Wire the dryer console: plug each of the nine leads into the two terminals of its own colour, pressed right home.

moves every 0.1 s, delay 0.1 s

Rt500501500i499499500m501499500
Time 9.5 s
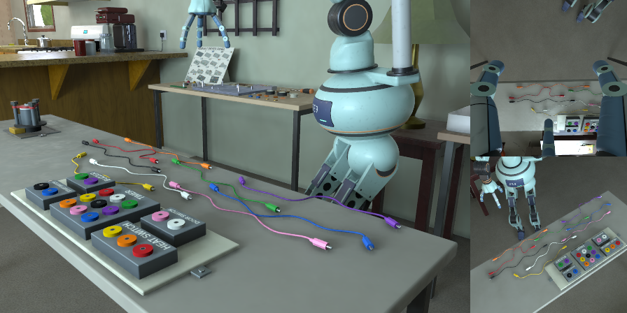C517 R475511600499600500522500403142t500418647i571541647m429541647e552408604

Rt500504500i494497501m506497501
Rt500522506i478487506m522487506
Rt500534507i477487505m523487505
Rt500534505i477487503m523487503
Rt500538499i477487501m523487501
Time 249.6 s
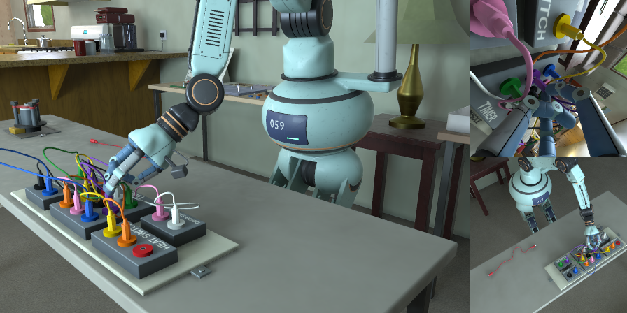C517 R442573432429565471439424478014t500528602i505500642m489500644e504454483

hold
hold
hold
hold
R501504501
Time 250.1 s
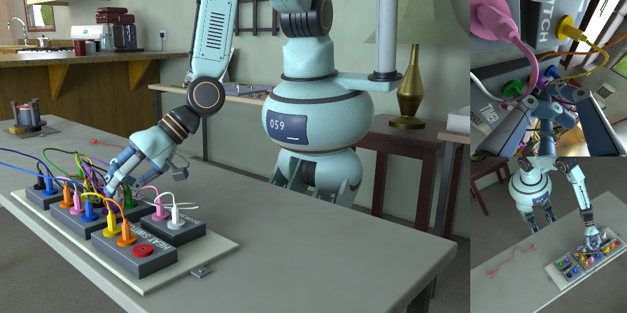C517 R442573432429565471439424478014t500528602i505501642m489501644e504454483

R501506501
R501507501
R501507501
R501508502
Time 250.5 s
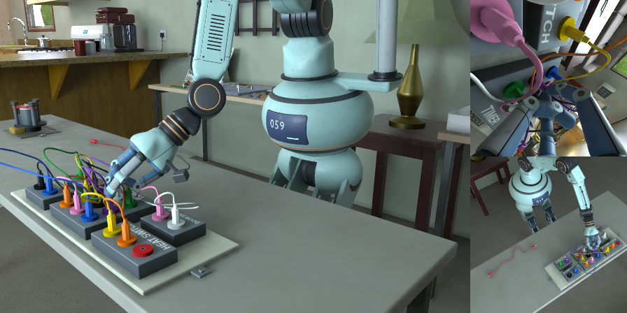C517 R442574432429565471439424478014t500528602i505502642m489502645e504455482

R501509502
Rm517494490
Ri481492486
Ri481491486m517492490
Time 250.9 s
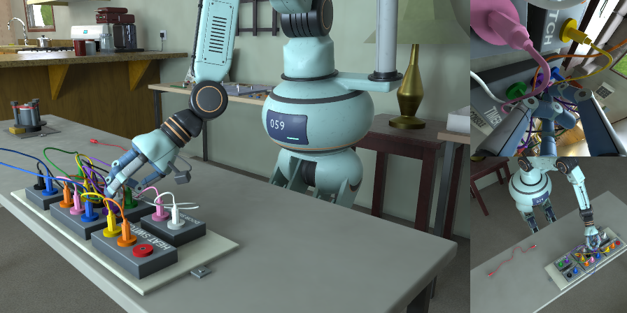C517 R443575432429564471440423478016t500528602i505505643m489505645e504456482

hold
hold
R498504501
R498501501
R498499500
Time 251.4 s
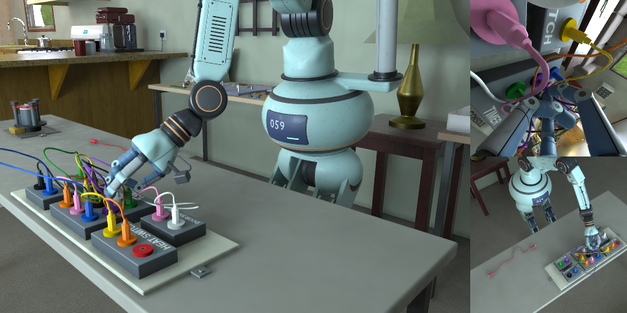C517 R442574432429565471439424478015t500528602i505503642m489503644e504455482

R498497500
hold
hold
hold
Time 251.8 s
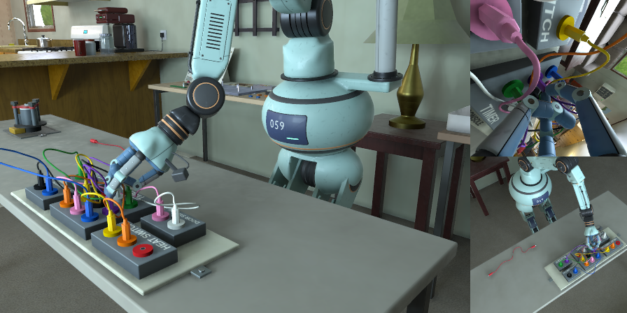C517 R442574432430565471439424478014t500528602i505500642m489500644e504454483

Ri513507503m491505499
Ri512507502
Ri511507501
R500499500t500500499i509506502m494505501
Ri501502503m502503503
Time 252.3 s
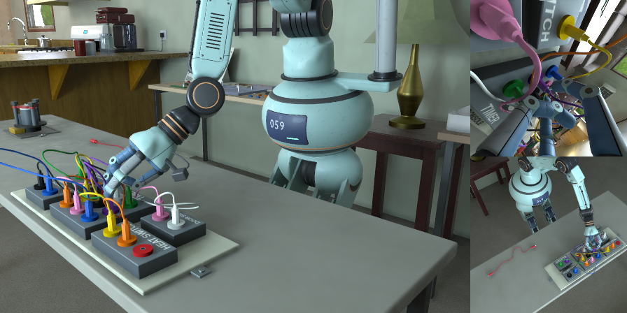C517 R442573432430565472439424478028t500528602i516507643m481505643e504454483

Ri498501503m505502503
Ri496499502
Rm504500501
Rt500500501i498500500
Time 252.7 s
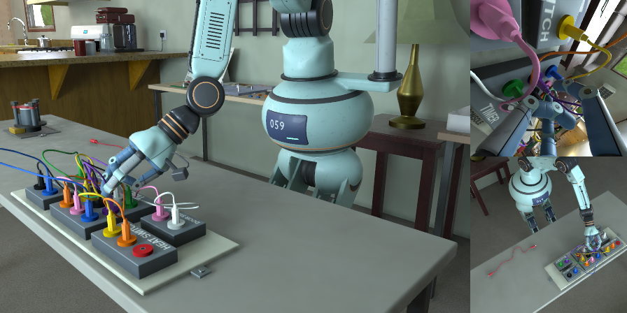C517 R442573432430565472439424478025t500528601i515507646m485507646e504454483

hold
Ri499500500
hold
R502499501
R510490505
R520479510500499499500
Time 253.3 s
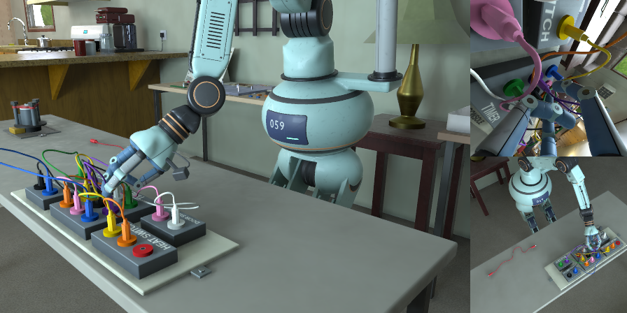C517 R444572433430565472439424478024t500528602i513508646m486507646e505452483

R527471517502496499500
R530469523504492499500
R525474531505489498500
R519480538507486497500
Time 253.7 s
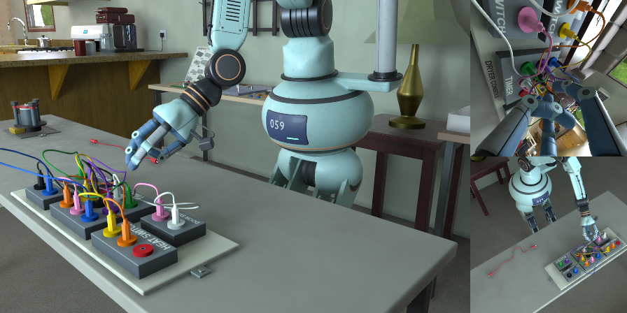C517 R456559442434568467440427468024t500528602i513508646m486507646e510436491

R511487542509485497500
R505493544509485497500
R499498544510485497500
R495500545511485497500
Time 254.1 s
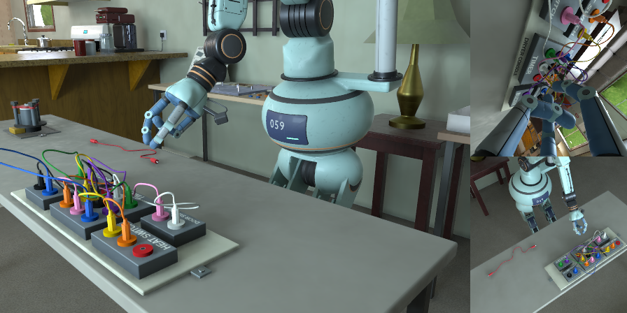C517 R459556461446575463447435445024t500528602i513508646m486507646e508425504

R491502543511486498500
R488503543511487498500
R485504541511487498500
R483504540512487498500
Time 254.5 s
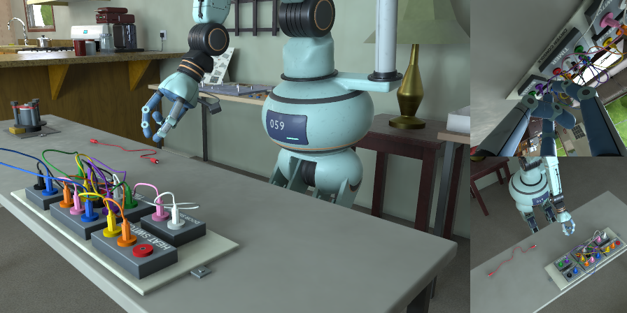C517 R454557480455583465459447426024t500528602i513508646m486507646e502422515

R481505538513487498500
R479505537513487499500
R478505536513488499500
R478506535513489499500
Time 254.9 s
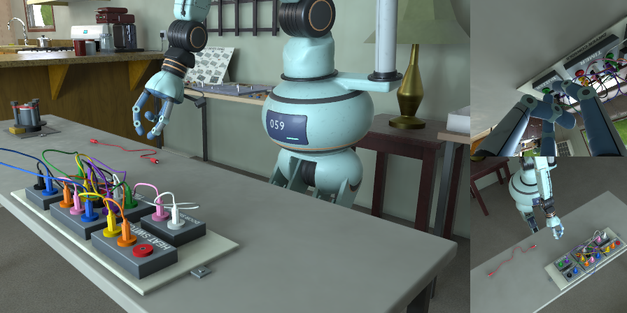C517 R446560497463589474474463411024t500528602i513508646m486507646e496422523

R478506534514489500500
R478505533514489500500
R478505534514489500500
R477505534514489500500
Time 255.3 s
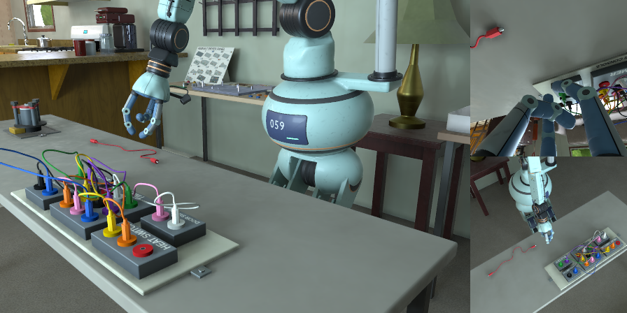C517 R437563512467594487490483402024t500528602i513508646m486507646e491424528

R478505533514489500500
R478504533515490500500
R478504533515490500500
R478505532515490501500
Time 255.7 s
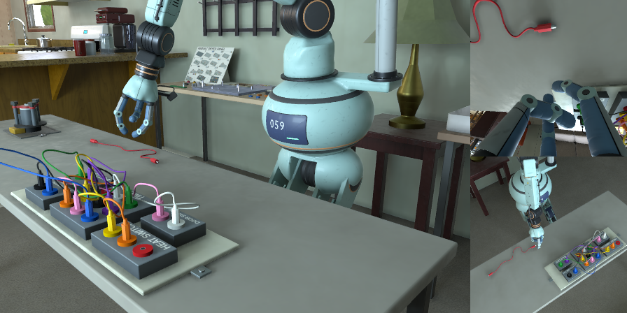C517 R427566529468595504509507401024t500528602i513508646m486507646e486428532

R478505532514491501500
R479504531514491501500
R479505532515490501500
R479505532515490501500
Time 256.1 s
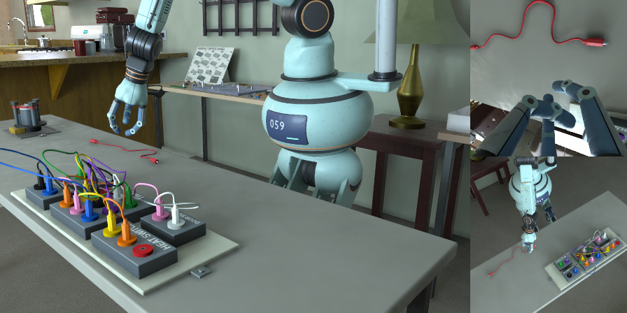C517 R419568542466592518521526406024t500528602i513508646m486507646e480433535

R480505532515491501500
R479506532515491502500
R479506532515490502500
R480506532515490502500
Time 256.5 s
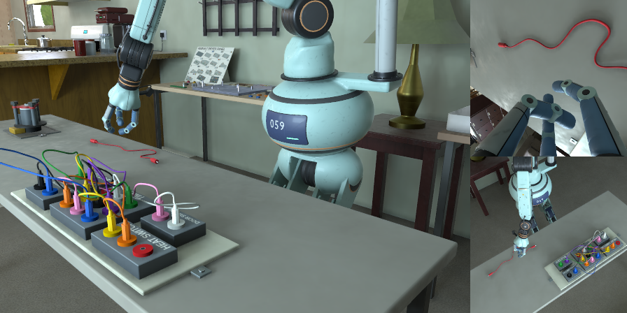C517 R408570559460585534535548420024t500528602i513508646m486507646e475439538

R480507532515491502500
R480507532514491502500
R480508531514490503500
R480510532514490503500
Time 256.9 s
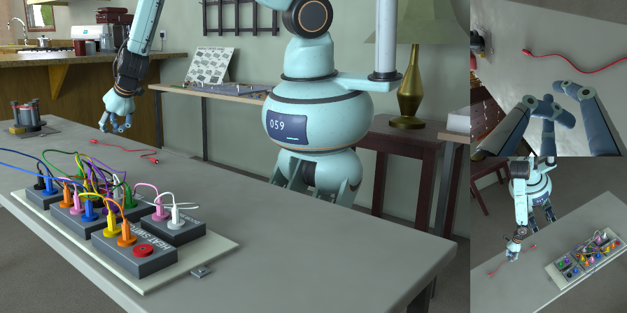C517 R400574573452575545544565438024t500528602i513508646m486507646e469447542

R479514531514490503500
R479516529513491503500
R482517522510493503500
R487516516506495502500
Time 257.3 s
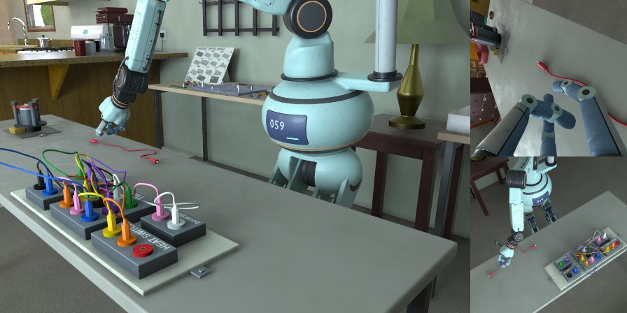C517 R392579584444566550548575454024t500528602i513508646m486507646e463459547

R493511508503497501500
R498504502
R500501500
hold
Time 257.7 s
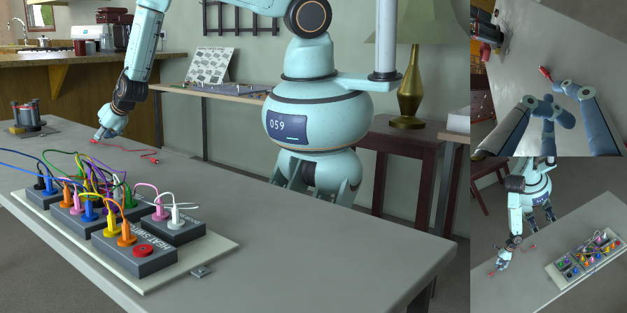C517 R390582586443564551548576457024t500528602i513508646m486507646e462463549

hold
hold
R496502505500499500500
R491503511500497500500
R489504513500497500500
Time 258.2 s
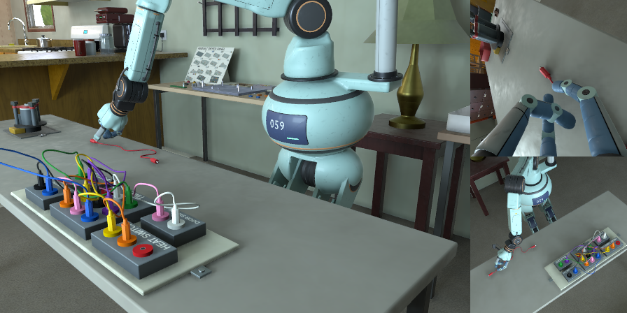C517 R388583589442564550549577458024t500528602i513508646m486507646e461464551

R488504512500497500500
R489506511
R490508509
R492508506
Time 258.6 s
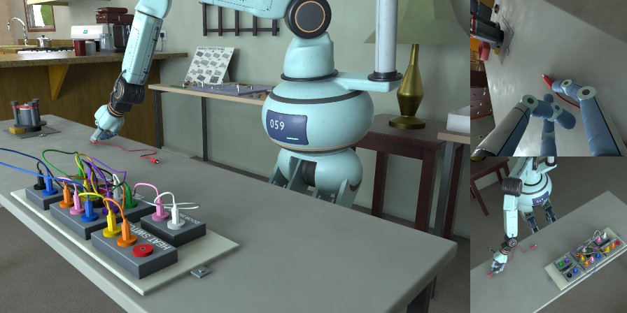C517 R383585593440564548550576460024t500528602i513508646m486507646e460468555

R496508503
R499506500
R501505499
R501503499
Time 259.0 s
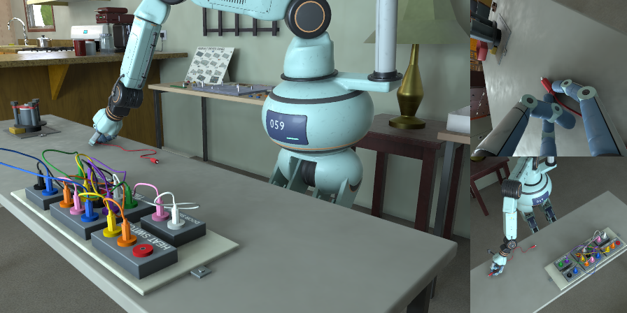C517 R382588594440564548550577460023t500528602i513507646m486507646e459471555

Ri500501501m501502501
Ri500503501m501504501
Ri500505501m502505501
Ri491499498m511499498
Ri481492489m520492488
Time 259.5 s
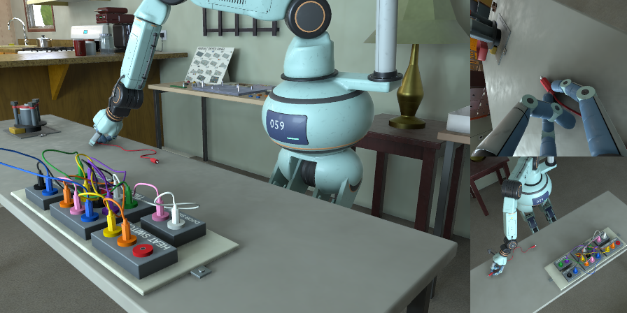C517 R382588594440564548550577460021t500528602i512507646m489507646e459471555

Rm517492489
Ri486495491m513495491
Ri487499494m512500494
hold
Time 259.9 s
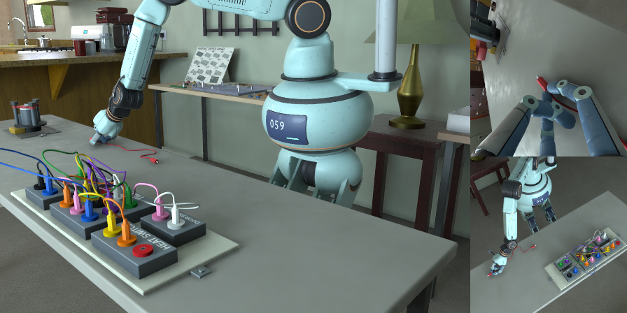C517 R382588594440564548550577460015t500528602i509502644m492502644e459471555

Ri487500494
hold
hold
hold
hold
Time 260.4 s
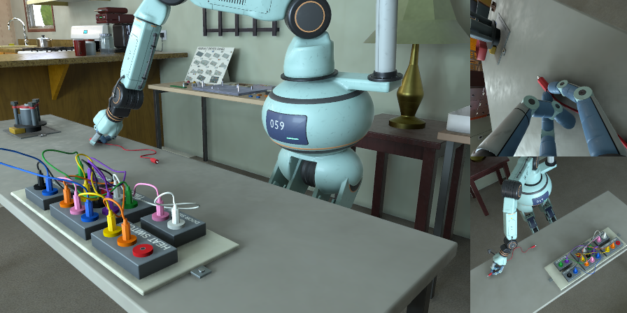C517 R382588594440564548550577460015t500528602i509502644m492503644e459471555

R502484497497502500500
R503467493494504500500
R505456489490506500500
R507454485486508501500
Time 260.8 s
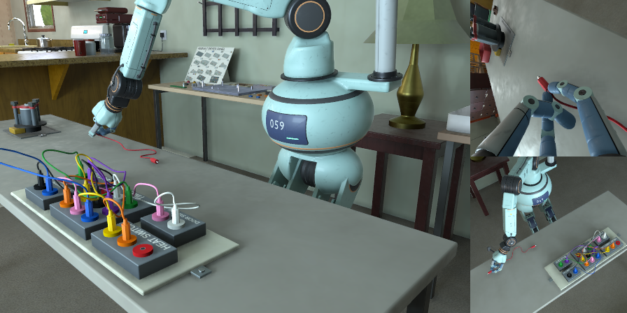C517 R383577591443568545548573451015t500528602i509502644m492503644e463459554

R510455480484509501500
R513460475484509501500
R517467469484509501500
R521475464484509500500
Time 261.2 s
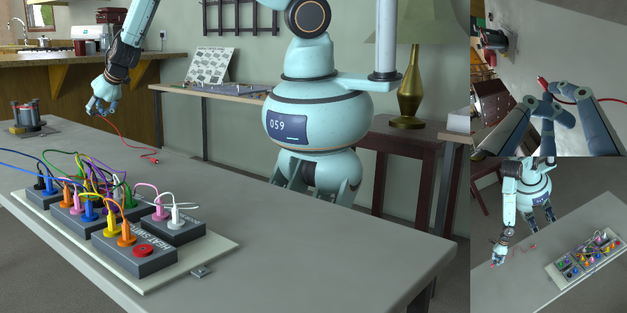C517 R389559580446576535538560429015t500528602i509502644m492503644e472440550

R522483461484509500500
R524488460484510500500
R524493460484510499500
R524494460484509499500
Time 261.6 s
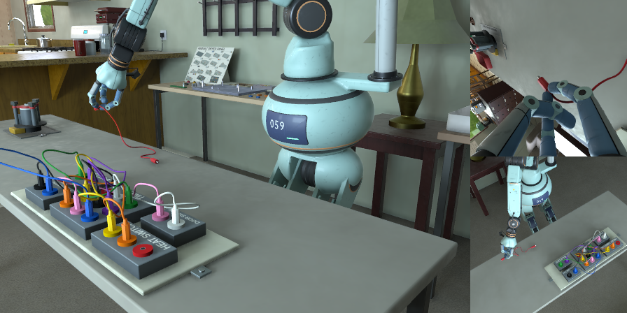C517 R400553560450584522525538411015t500528602i509502644m492503644e480430545

R525495460484509499500
R525495460484509499500
R525496460484509498500
R525496460484510498500
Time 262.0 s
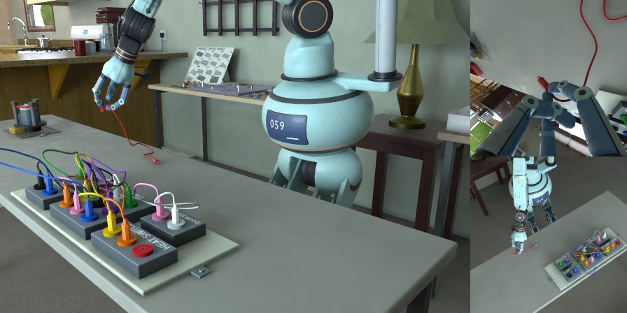C517 R409551545453588510514519403015t500528602i509502644m492503644e487424540

R524496461484510498500
R525496461484509498500
R524496463485509498500
R522496464486509498500
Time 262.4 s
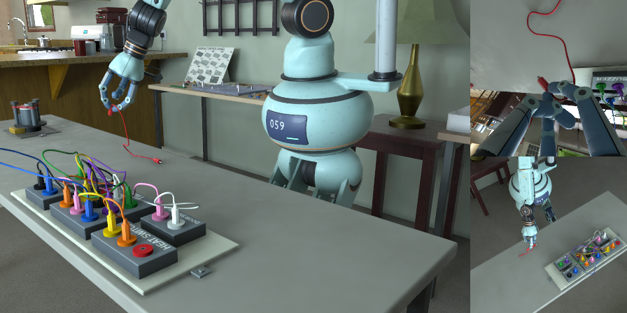C517 R419548527455589496499496400015t500528602i509502644m492503644e494419536

R523497463485509497500
R524497462485509497500
R523496461485510497500
R523497459485510497500
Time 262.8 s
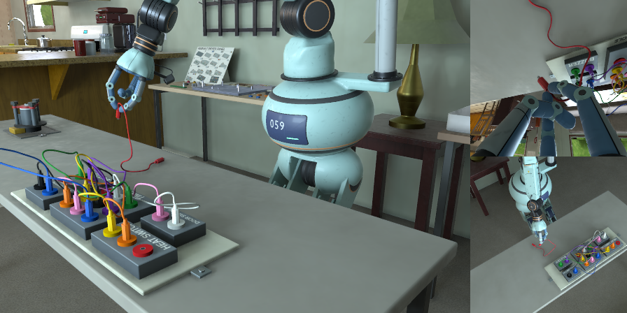C517 R429546510457589483484474405015t500528602i509502644m492503644e500416532

R521498458485509497500
R519498457485509497500
R516498456485510496500
R513499455485510496500
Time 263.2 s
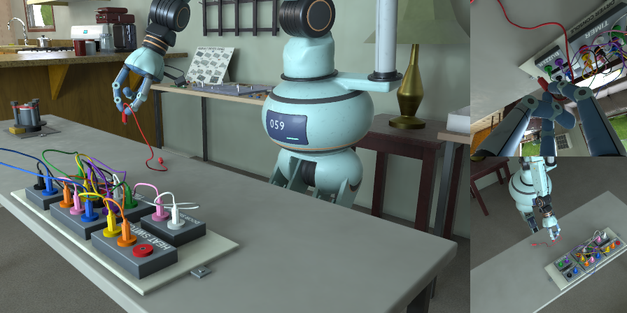C517 R437545490458586470469455416015t500528602i509502644m492503644e503416527

R509503453485510496500
R504508453485510497500
R499518456486510497500
R494528460487510497500
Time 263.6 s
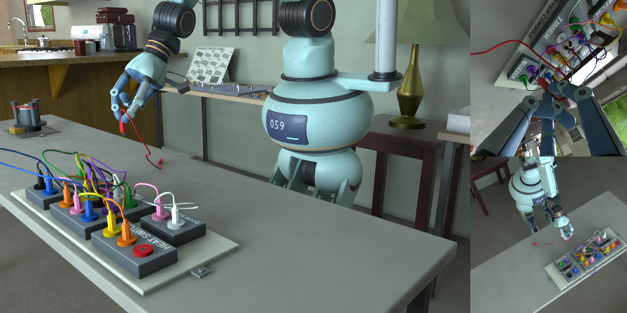C517 R439548470456580459454441434015t500528602i509502644m492503644e501422518

R490536468489509498500
R487540476491508499500
R488536483494505500500
R490529489497502500500
